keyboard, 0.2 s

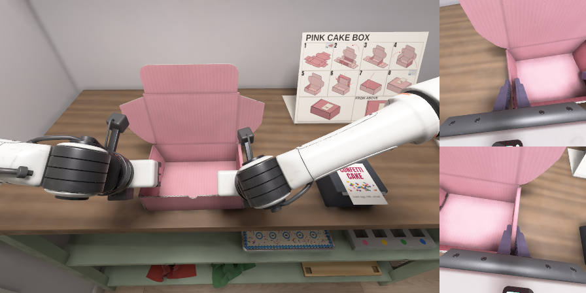R 57 457 307, -2 84 55, 100 0 3, 9. L -179 419 299, -1 83 55, 100 -1 3, 15. Base. Head 0 46. Camera 1342, 0 72 70, 100 0 0

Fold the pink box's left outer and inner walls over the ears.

R> x8 L> x7
